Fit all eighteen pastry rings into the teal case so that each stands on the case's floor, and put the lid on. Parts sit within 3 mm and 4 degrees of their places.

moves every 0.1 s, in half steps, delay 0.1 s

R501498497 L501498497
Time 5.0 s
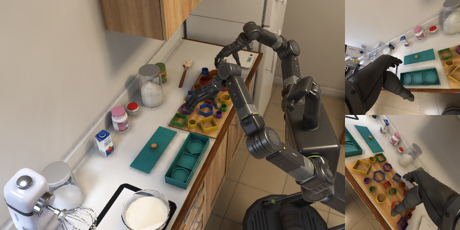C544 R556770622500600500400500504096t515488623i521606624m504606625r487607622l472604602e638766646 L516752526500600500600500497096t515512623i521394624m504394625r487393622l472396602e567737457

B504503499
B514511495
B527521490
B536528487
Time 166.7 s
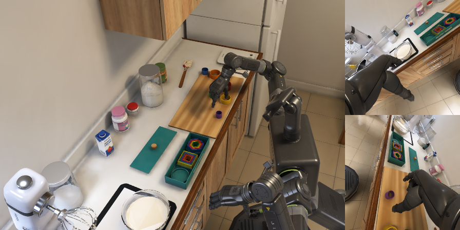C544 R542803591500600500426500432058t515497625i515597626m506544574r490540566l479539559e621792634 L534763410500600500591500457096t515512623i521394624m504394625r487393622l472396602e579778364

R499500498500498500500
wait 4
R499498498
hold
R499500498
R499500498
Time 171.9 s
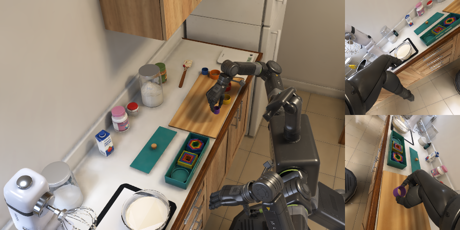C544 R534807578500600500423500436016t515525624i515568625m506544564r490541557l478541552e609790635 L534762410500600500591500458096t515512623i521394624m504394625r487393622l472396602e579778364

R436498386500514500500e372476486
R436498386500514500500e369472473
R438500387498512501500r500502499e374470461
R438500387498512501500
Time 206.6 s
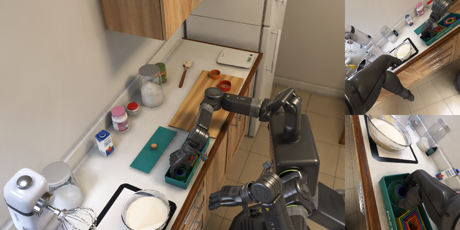C544 R488825494500600501406500466029t515515624i515575625m507545563r490543556l478542551e533787579 L533763410500600500591500457096t515512623i521394624m504394625r487393622l472396602e579778364

R503498500
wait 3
Rt501508499i501492499
Rt500501500i500499500
Rt500499500i500501500
Rt500499500i500501500
Rt500498500i500502500
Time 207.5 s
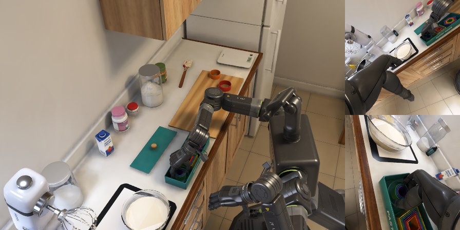C544 R488825494500600501406500466032t515514625i515577625m507545563r490543556l478542551e533787578 L533763410500600500591500458096t515512623i521394624m504394625r487393622l472396602e579778364

Rt500497500i500502500
Rt500493500i500509500m500499504r500499502l500499501
Rt500490500i500512500m500498507r500498506l501498505
Rt500493500m500498508r500499504l500498504
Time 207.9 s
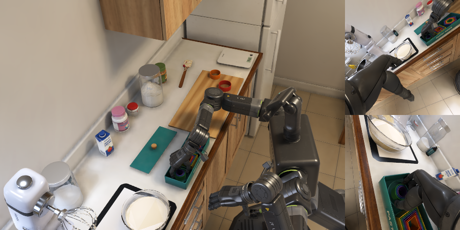C544 R488825494500600501406500466042t515507625i515585626m507544566r490542558l478541552e533787578 L533763410500600500591500458096t515512623i521394624m504394625r487393622l472396602e579778364

Rm500500506r500497504l501498504
Rm500501505r500498504l500499504
Rl501499504
R501496502l500500503
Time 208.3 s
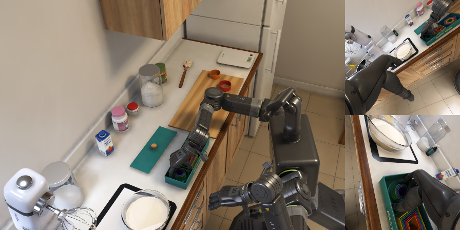C544 R488825494500600501406500466048t515503625i515590625m507544573r490540563l478539557e533787578 L533763410500600500591500458096t515512623i521394624m504394625r487393622l472396602e579778364

R501490502r500500502
R503474503
R503450503r500501501
R506432510r500501501
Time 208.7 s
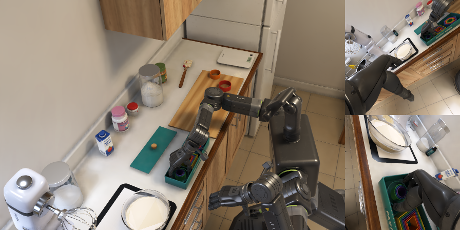C544 R488822494500600500406500466048t515503625i515590625m507544574r490539565l478539559e533785578 L533763410500600500591500458096t515512623i521394624m504394625r487393622l472396602e579778364

R514426522
R526438549e520466538
R542458580500502500500e533482572
R554478606499504498500e547494594
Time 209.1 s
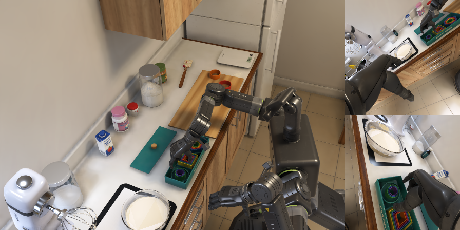C544 R491808500499600501406500466048t515503625i515590625m507544574r490540566l478539559e537779586 L533763410500600500591500457096t515512623i521394624m504394625r487393622l472396602e579778364

R561492617499504498500
R563496623
R564500621502502499500
R564500621502504499500
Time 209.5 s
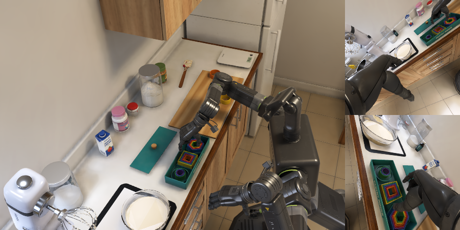C544 R503807524499600500405499468048t515503625i515590625m507544574r490540566l478539559e551781608 L533763410500600500590500457096t515512623i521394624m504394625r487393622l472396602e579778364

R564500621
R566500623499504498500e621518589
R564500624e632516577
R563498623502504499500e638518566
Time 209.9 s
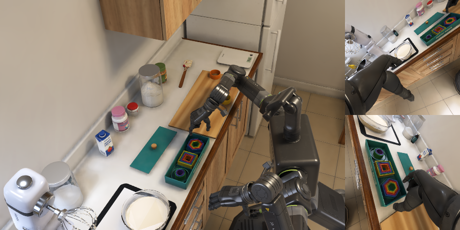C544 R516807549499600499404499471048t515503625i515590625m507544574r490540566l478539559e575785626 L533763410500600500591500458096t515512623i521394624m504394625r487393622l472396602e579778364

R564498624502504499500e646518551
R564498621
R563500620500502497500
R562500621502504499500
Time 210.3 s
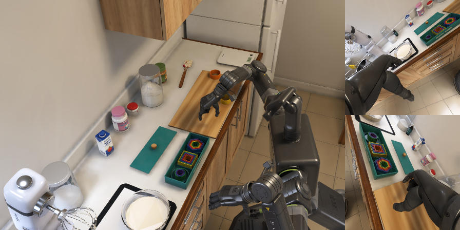C544 R530807574499600500404499473048t515503625i515590625m507544574r490540566l478539559e606789634 L533763410500600500591500457096t515512623i521394624m504394625r487393622l472396602e579778364

R562500621500504500500
R560500620500504500500
R562500621e611520476
R558508616502504499500
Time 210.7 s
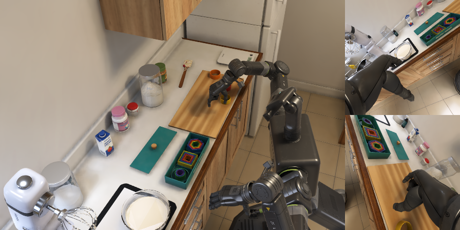C544 R544807602499600500403499476048t515503625i515590625m507544574r490540566l478539559e634792631 L534763410500600500591500457096t515512623i521394624m504394625r487393622l472396602e579778364

R555518611
R545528593
R531532563500502500500
R516530534
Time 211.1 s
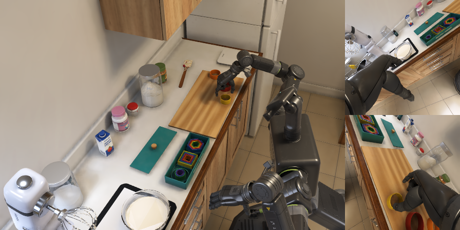C544 R554812621499600500403499477048t515503625i515590625m507544574r490540566l478539559e647795626 L534762410500600500591500458096t515512623i521394624m504394625r487393622l472396602e579778364

R505520515
R498508504502500499500
R497502500
hold
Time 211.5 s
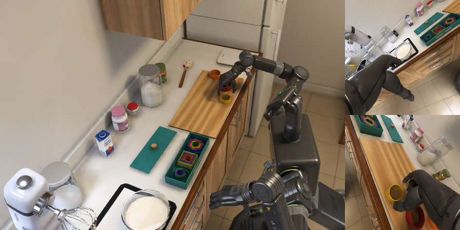C544 R555815623499600500403499478048t515503625i515590625m507544574r490540566l478539559e649795625 L534762410500600500591500458096t515512623i521394624m504394625r487393622l472396602e579778364

hold
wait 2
R496500498
R495500497
R495500497
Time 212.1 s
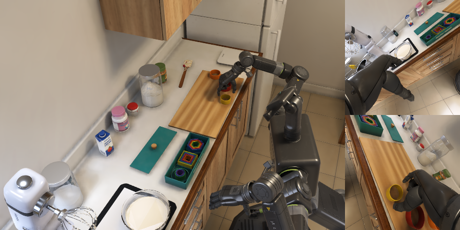C544 R555815622500600500403500478048t515503625i515590625m507544574r490540566l478539559e649795625 L534762410500600500591500457096t515512623i521394624m504394625r487393622l472396602e579778364

R496500498
hold
hold
hold
R499506498
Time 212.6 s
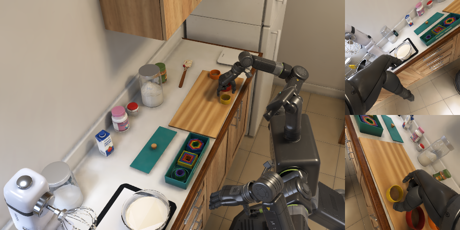C544 R554815622500600500403500478048t515503625i515590625m507544574r490540566l478539559e649795625 L534762410500600500591500458096t515512623i521394624m504394625r487393622l472396602e579778364

R499514498
R500522500
R498526501
R498528501
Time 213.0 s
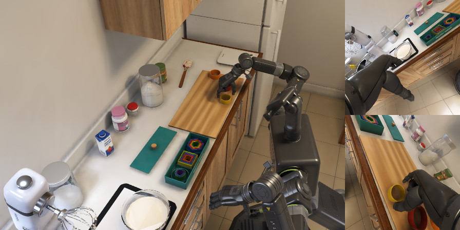C544 R554819622500600500403500478048t515503625i515590625m507544574r490540566l478539559e650795624 L534762410500600500591500458096t515512623i521394624m504394625r487393622l472396602e579778364

R497526500e503508497
R499518498
R497510500
hold
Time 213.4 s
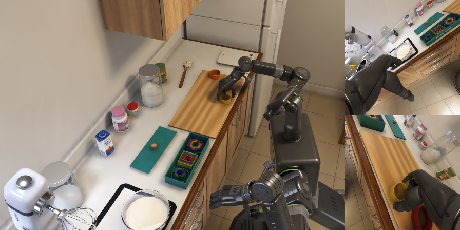C544 R554823622500600500403500478048t515503625i515590625m507544574r490540566l478539559e651796624 L534762410500600500591500457096t515512623i521394624m504394625r487393622l472396602e579778364

R497502500
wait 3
Rt500505500i500495500
Rt500510500i500489500
Rt500511500i500488500
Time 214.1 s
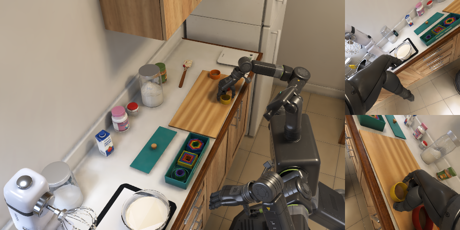C544 R554824622500600500403500478042t515508625i515585625m507544574r490540566l478539559e651796624 L534762410500600500591500458096t515512623i521394624m504394625r487393622l472396602e579778364

Rt501500500i500499500
Rt501504500i501496500m500500499r500500499
Rt500510499i501490499m500500497r500500497l501500497
Rt500515498i501485498
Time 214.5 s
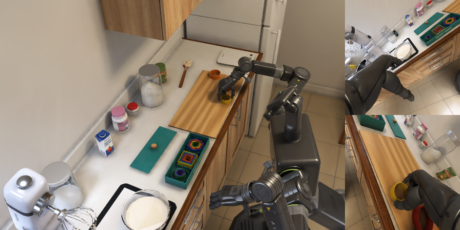C544 R554824622500600500403500478035t515512624i515580625m507544572r490540564l479539558e651796624 L534762410500600500591500458096t515512623i521394624m504394625r487393622l472396602e579778364

Rm500500497r500500497
R500496500t501515498i501484498m500500497r500500497l501501497
R500490500m500500497
R497472500i502485498m500500497r500500497
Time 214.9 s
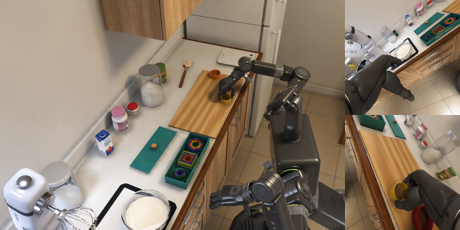C544 R555822622500600500403500478034t515512624i514580625m507544568r490540561l479540555e651796624 L534762410500600500591500458096t515512623i521394624m504394625r487393622l472396602e579778364

R497450500m500500497r500500497l500500498
R493436492
R486432478m500500497r500501497l500500498
R472444453
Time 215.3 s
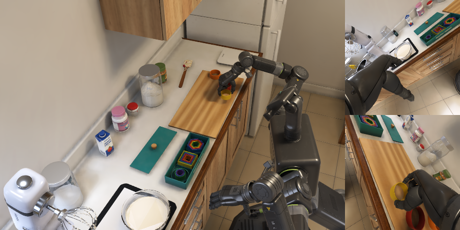C544 R553811620499600500403499478034t515512624i515580625m507544566r490540558l479540553e647794626 L534762410500600500591500458096t515512623i521394624m504394625r487393622l472396602e579778364

R456466421500498497500
R445486397500496497500m500501498r499501499l500501499e423492530
R438496385500496500500
R436498379498496501500
